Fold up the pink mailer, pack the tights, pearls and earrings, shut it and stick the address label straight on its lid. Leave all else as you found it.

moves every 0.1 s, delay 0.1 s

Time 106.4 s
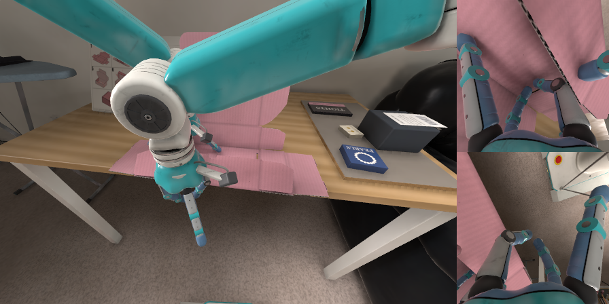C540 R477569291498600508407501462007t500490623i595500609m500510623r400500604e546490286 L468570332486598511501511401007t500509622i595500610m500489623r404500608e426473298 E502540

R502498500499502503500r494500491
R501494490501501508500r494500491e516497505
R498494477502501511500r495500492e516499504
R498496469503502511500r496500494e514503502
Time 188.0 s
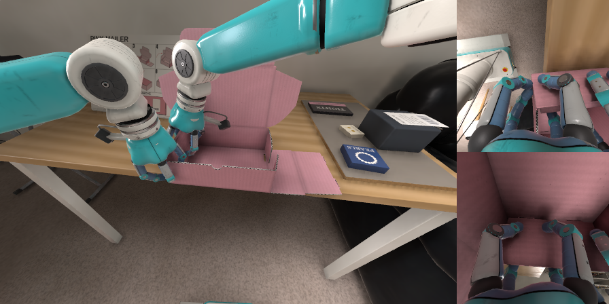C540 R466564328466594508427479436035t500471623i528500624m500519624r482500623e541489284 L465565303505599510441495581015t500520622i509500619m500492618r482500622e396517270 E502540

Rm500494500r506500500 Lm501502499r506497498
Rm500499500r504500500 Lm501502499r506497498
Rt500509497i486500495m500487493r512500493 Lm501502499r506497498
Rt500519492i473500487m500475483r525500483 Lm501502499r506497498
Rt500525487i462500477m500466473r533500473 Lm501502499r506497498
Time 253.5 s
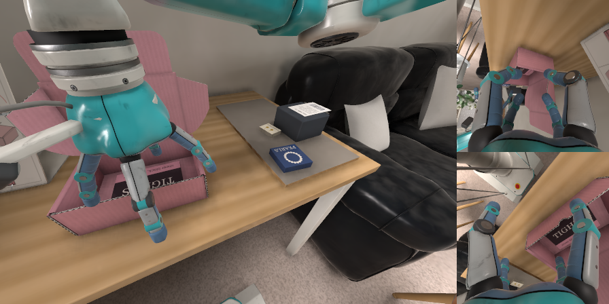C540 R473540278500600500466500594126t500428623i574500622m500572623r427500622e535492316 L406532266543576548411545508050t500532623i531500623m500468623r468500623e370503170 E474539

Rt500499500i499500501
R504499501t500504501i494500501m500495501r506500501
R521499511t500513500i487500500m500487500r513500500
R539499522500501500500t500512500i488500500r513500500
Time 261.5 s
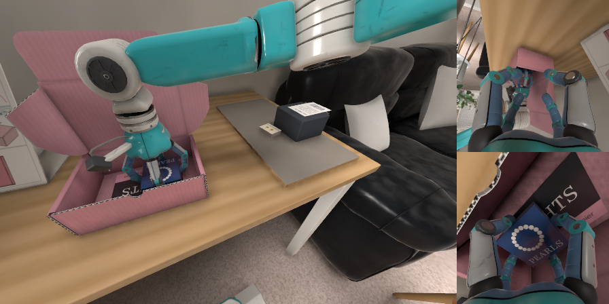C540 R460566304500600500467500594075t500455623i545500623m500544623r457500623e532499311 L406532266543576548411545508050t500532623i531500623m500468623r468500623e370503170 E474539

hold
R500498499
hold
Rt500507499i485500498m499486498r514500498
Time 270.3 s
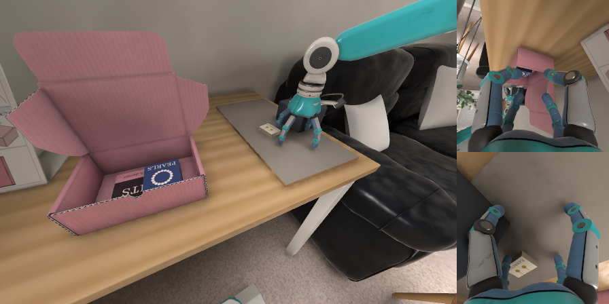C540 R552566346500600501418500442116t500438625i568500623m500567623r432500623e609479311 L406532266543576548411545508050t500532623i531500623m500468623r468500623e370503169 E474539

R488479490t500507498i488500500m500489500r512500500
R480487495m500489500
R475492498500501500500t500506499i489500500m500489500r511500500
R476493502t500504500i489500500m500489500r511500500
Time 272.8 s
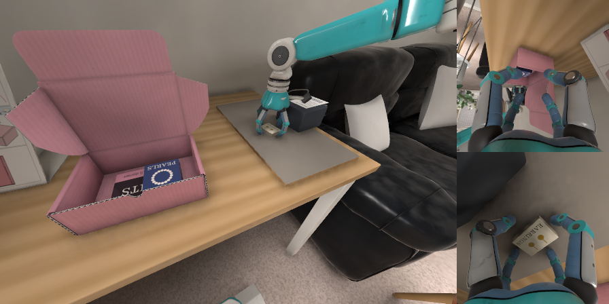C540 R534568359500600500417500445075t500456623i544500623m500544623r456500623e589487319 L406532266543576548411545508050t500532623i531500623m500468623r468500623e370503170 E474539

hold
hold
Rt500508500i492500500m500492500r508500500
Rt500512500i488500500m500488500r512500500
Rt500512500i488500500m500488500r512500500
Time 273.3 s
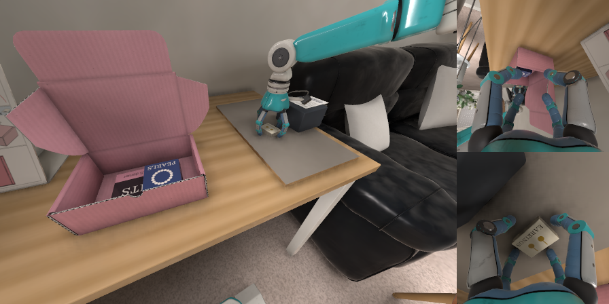C540 R534568359500600500417500445069t500460624i542500623m500543623r459500623e589487319 L406532266543576548411545508050t500532623i531500623m500468623r468500623e370503170 E474539

Rt500513500i488500500m500488500r512500500
Rt500513500i500500499m500487500r500500499
Rt500506499i500500499m500487499r500500499
Ri494500499m500497499r506500499
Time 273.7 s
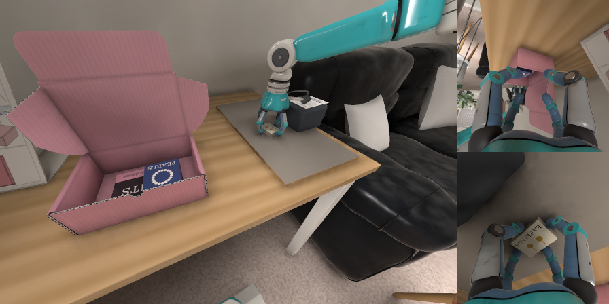C540 R534568359500600500417500445042t500474624i536500623m500530624r465500624e589487319 L406532266543576548411545508050t500532623i531500623m500468623r468500623e370503170 E474539

Rt500507496i485500496m500491496r516500496
Rt500513494i478500493m500484493r523500493
Rt500514494i476500492m500481492r524500492
Ri477500493
Rm500482493
R500490498i478500493
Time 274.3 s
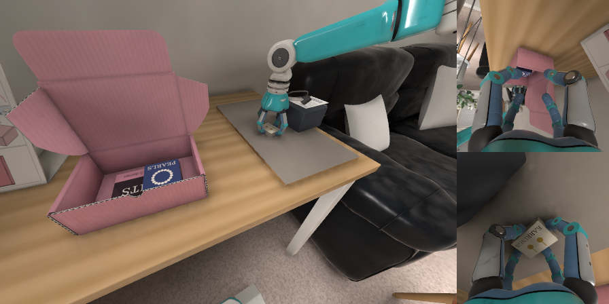C540 R534569359500600501417500445040t500476623i534500623m500529622r467500623e589487319 L406532266543576548411545508050t500532623i531500623m500468623r468500623e370503170 E474539

R499475496
R496462494
R494459490
R492460488
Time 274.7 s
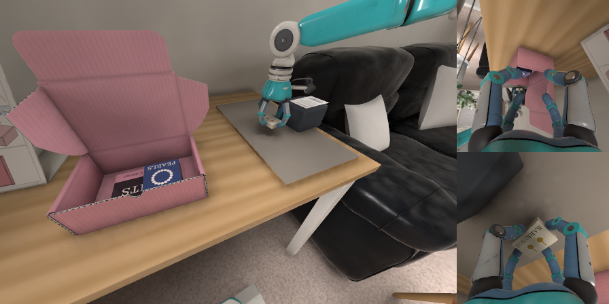C540 R533555357500600501417501445040t500476623i534500623m500529622r467500623e592481320 L406532266543576548411545508050t500532623i531500623m500468623r468500623e370503170 E474539

R492462487
R494470490
R498484495
hold
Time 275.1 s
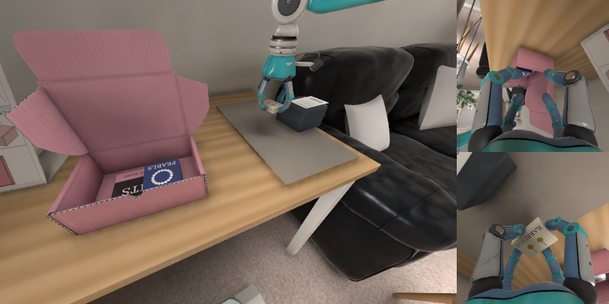C540 R530544353500600501417501445040t500476623i534500623m500529622r467500623e594476320 L406532266543576548411545508050t500532623i531500623m500468623r468500623e370503170 E474539

R500499500499500500500
hold
hold
R490498480
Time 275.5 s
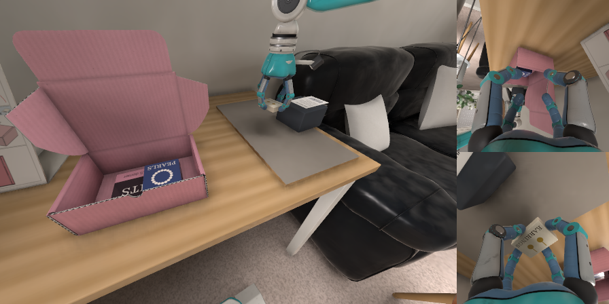C540 R530544353500600500417500445040t500476623i534500623m500529622r467500623e593476320 L406532266543576548411545508050t500532623i531500623m500468623r468500623e370503170 E474539

R480497460
R476497452500499500500e494500502
R476497452500498500500
R476497453
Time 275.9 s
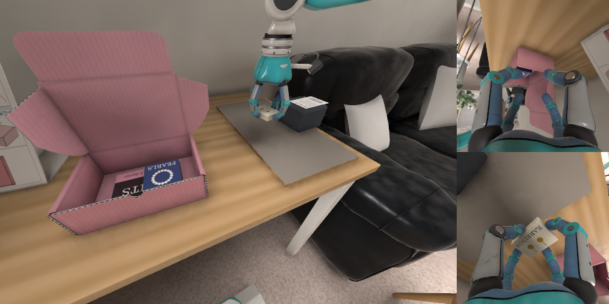C540 R520543335500600500418500443040t500476623i534500623m500529622r467500623e591477321 L406532266543576548411545508050t500532623i531500623m500468623r468500623e370503170 E474539

R475498453500499500500
R471498457500498500500
R466499462
R459500471500499499500
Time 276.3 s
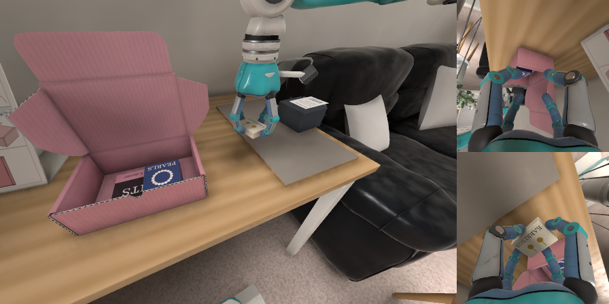C540 R508543317499600500419500442040t500476623i534500623m500529622r467500623e580480323 L406532266543576548411545508050t500532623i531500623m500468623r468500623e370503170 E474539

R453501478500498499500
R451501481500498500500
R450501481
R451501482500499501500e448503494
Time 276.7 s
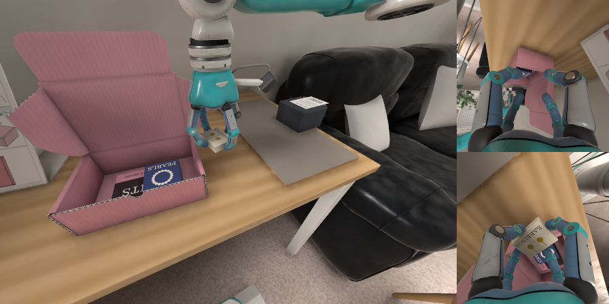C540 R486544307500600500420500440040t500476623i534500623m500529622r467500623e557485324 L406532266543576548411545508050t500532623i531500623m500468623r468500623e370503170 E474539

R451501482500498501500
R450501483
R449502484501499500500
R449502488
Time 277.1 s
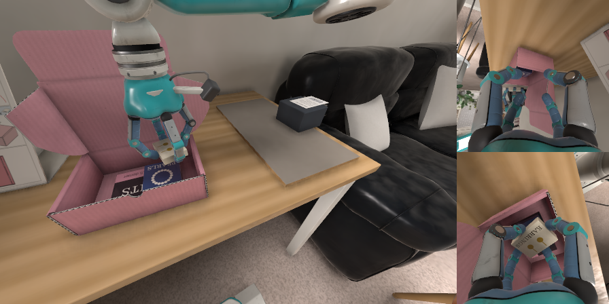C540 R465544300500600500421500439040t500476623i534500623m500529622r467500623e535485318 L406532266543576548411545508050t500532623i531500623m500468623r468500623e370503170 E474539

R449503492
R450507495
R455515496500500502500
R471530498
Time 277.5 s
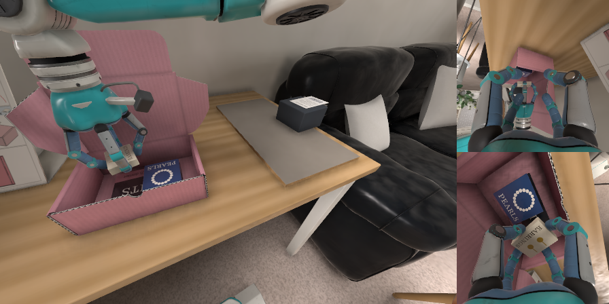C540 R444549297501600499421500439040t500476623i534500623m500529622r467500623e516486306 L406532266543576548411545508050t500532623i531500623m500468623r468500623e370503170 E474539

R488542501501500501500
R498537502
R501523501
R501513500
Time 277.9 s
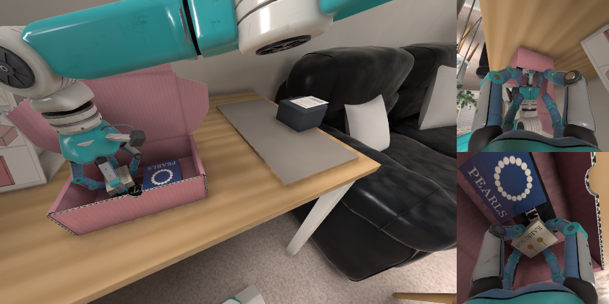C540 R441564297500600500421500439040t500476623i534500623m500529622r467500623e512493299 L406532266543576548411545508050t500532623i531500623m500468623r468500623e370503170 E474539

R501508500
hold
hold
hold
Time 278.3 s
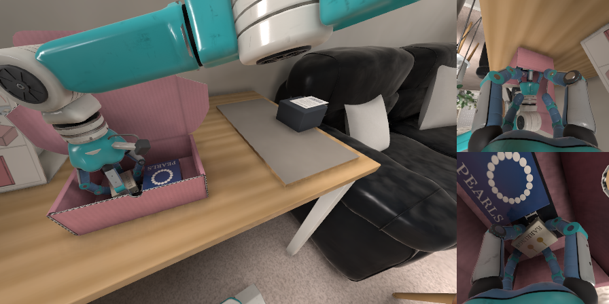C540 R441566297500600500421500439040t500476623i534500623m500529622r467500623e512495298 L406532266543576548411545508050t500532623i531500623m500468623r468500623e370503170 E474539

hold
Rt500510497i483501496m500486496r517501495
Rt500503499i494500499m500495499r506500499
Rt500499500i501500500m500501500r499500500
Rt500498500i502500500m500502500r498500500
Rt500497500i503500500m500503500r497500500
Rt500496500i503500500m500504500r496500500
Rt500490500i506500500m500507500r494500500
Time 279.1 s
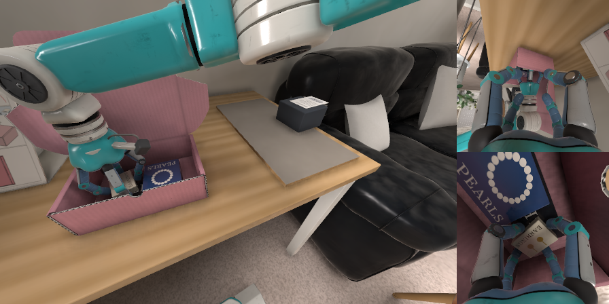C540 R441566297500600500421500439046t500472623i537500623m500532623r464500623e512495298 L406532266543576548411545508050t500532623i531500623m500468623r468500623e370503170 E474539

Rt500491500i504500500r497500500
Ri501500500r501500500
Rt500497500i497500500r502500500
Rt500498500
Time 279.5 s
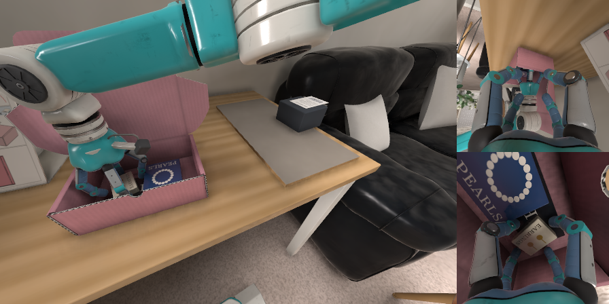C540 R441566297500600500421500439061t500463623i541500623m500538623r461500623e512495298 L406532266543576548411545508050t500532623i531500623m500468623r468500623e370503170 E474539

hold
hold
R500483499e501489506
R501467499
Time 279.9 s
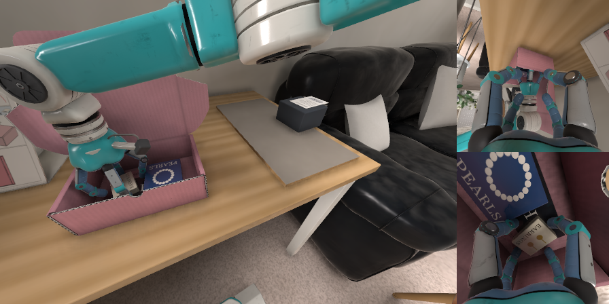C540 R441564297500600500421500439063t500462623i538500623m500538623r462500623e512493299 L406532266543576548411545508050t500532623i531500623m500468623r468500623e370503170 E474539

R503458499
R508456497
R524462498
R542472500500501499500t500496500i504500500m500504500r496500500
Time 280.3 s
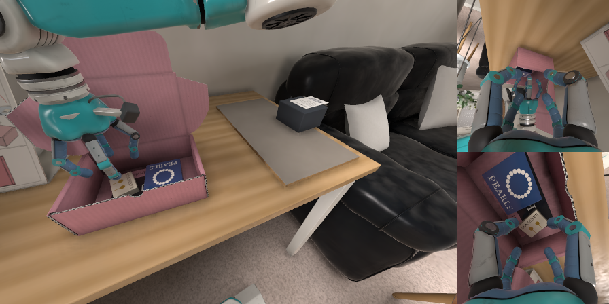C540 R445547297499600500421500439063t500462623i538500623m500538623r462500623e517485307 L406532266543576548411545508050t500532623i531500623m500468623r468500623e371503170 E474539

R552484506501508497500t500487500i513500500m500513500r487500500
R554491511502516495500t500480500i521500500m500521500r480500500
R554494513504521493500t500475500i525500500m500526500r475500500e539495520
R554495514505524493500t500477500i524500500m500523500r476500500
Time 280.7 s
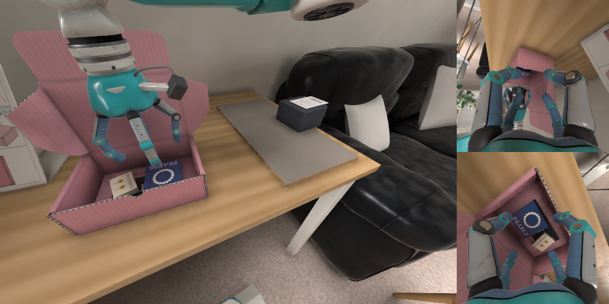C540 R468542302506600504411507456103t500441624i557500624m500557624r443500624e535483318 L406532266543576548411545508050t500532623i531500623m500468623r468500623e370503170 E474539

R553495514506525493500t500486499i515500499m500515499r484500499
R552495514506524494500t500493499
R553495515507524494500t500498500m500502500
R552495516508524494500t500499500e536483509
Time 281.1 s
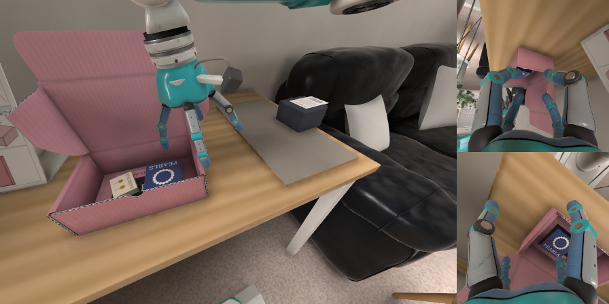C540 R491540308517598509402518492126t500426623i572500623m500572623r427500623e552482323 L406532266543576548411545508050t500532623i531500623m500468623r468500623e370503170 E474539

R548495523509524495500t500501500e534479507
R542495531510524495500
R539497537510524495500
R536497540511523496500
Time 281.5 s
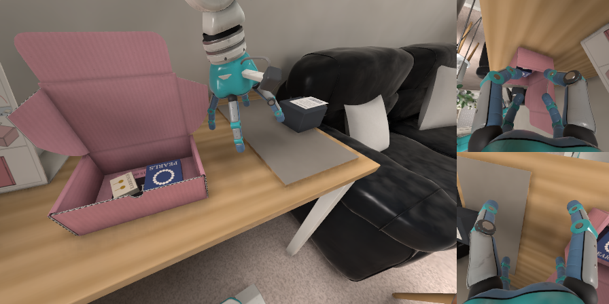C540 R510539321528595514407523529126t500427623i572500623m500573623r427500623e566476325 L406532266543576548411545508050t500532623i531500623m500468623r468500623e370503170 E474539

R536497542512523497500
R535497542512523497500
R535497541513522497500
R535496542514522497500
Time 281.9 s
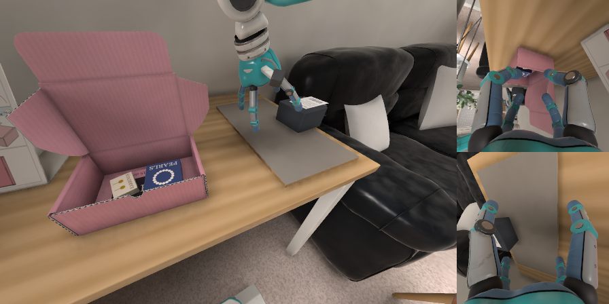C540 R526538340539590519425519563126t500427623i572500623m500573623r427500623e576473325 L406532266543576548411545508050t500532623i531500623m500468623r468500623e370503170 E474539

R534497541514521498500
R535498541515520498500
R536501540515519498500e511497498
R538503539513516499500
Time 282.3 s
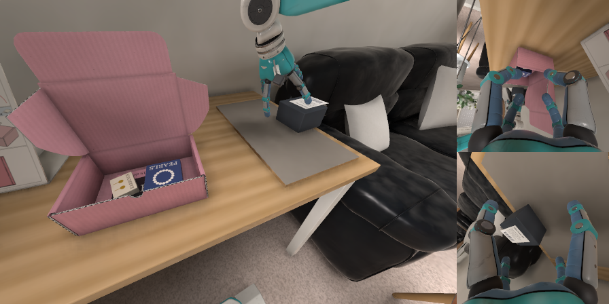C540 R541538358549584524448506585126t500427623i572500623m500573623r427500623e582472324 L406532266543576548411545508050t500532623i531500623m500468623r468500623e370503170 E474539

R538505538508509500500
R537507534
R524504521
R508500507
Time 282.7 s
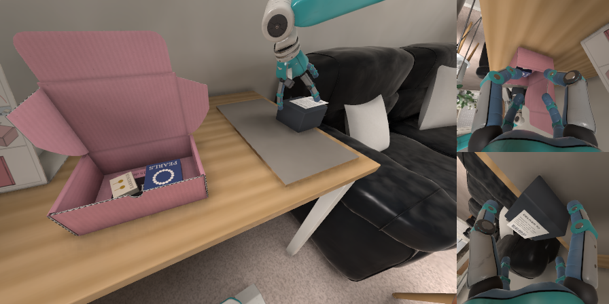C540 R555541372551582526456500590126t500427623i572500623m500573623r427500623e587473322 L406532266543576548411545508050t500532623i531500623m500468623r468500623e370503170 E474539

hold
hold
R507508502
R513517505
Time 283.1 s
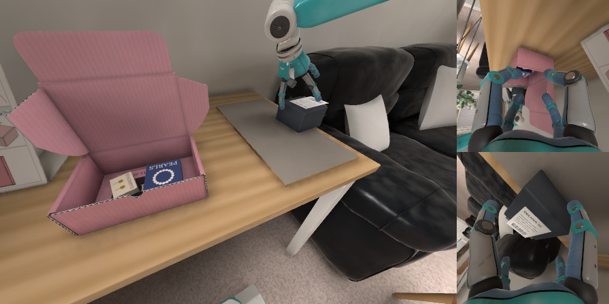C540 R557542373551582526455500589126t500427623i572500623m500573623r427500623e588473322 L406532266543576548411545508050t500532623i531500623m500468623r468500623e370503170 E474539

R513522505
R508522503
R504517501
R501510500
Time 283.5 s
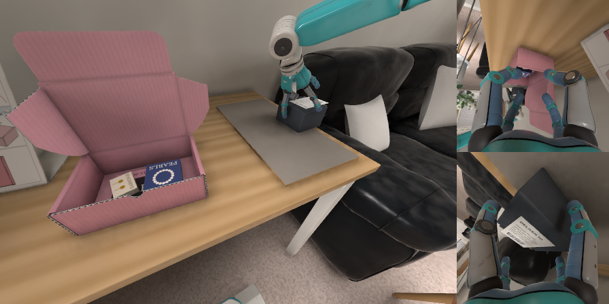C540 R561552374551582526455500589126t500427623i572500623m500573623r427500623e588478322 L406532266543576548411545508050t500532623i531500623m500468623r468500623e370503170 E474539

R500505500
R500504500
hold
hold
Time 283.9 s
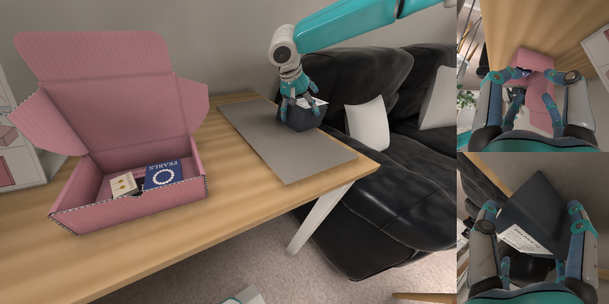C540 R561554374551582526455500589126t500427623i572500623m500573623r427500623e587479322 L406532266543576548411545508050t500532623i531500623m500468623r468500623e370503170 E474539

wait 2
Rt500505500i496500500m500496500r504500500
Rt500511500i489500500m500489500r512500500
Rt500506502i490500503m500491503r510500503
Rt500498500i499500500m500499500r500500499
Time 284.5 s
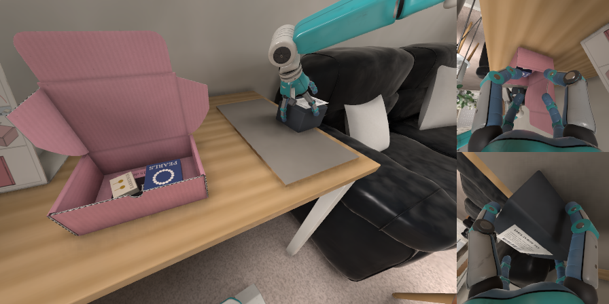C540 R561554374551582526455500589118t500434623i565500624m500565624r435500624e587479322 L406532266543576548411545508050t500532623i531500623m500468623r468500623e370503170 E474539

Ri498500499m500502499r502500499
Ri499500498m500504498r500500498
Ri498500499r503500499
Rt500510502i490500502m500488502r510500502
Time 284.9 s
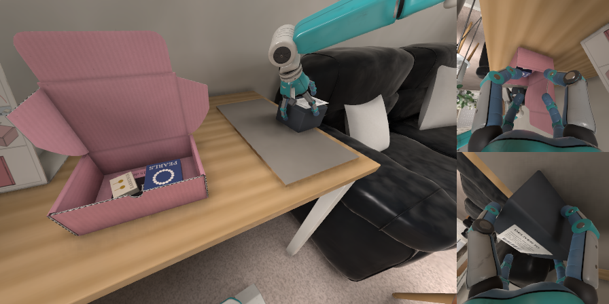C540 R561554374551582526455500589123t500431623i562500623m500567623r437500623e587479322 L406532266543576548411545508050t500532623i531500623m500468623r468500623e370503170 E474539

Rt500521502i475500501m500471502r525500501
Rt500501500i501500500m500496500r499500500
Rt500507501i491500501m500491502r504500500
Rt500518502i477500500m500476502r514500499
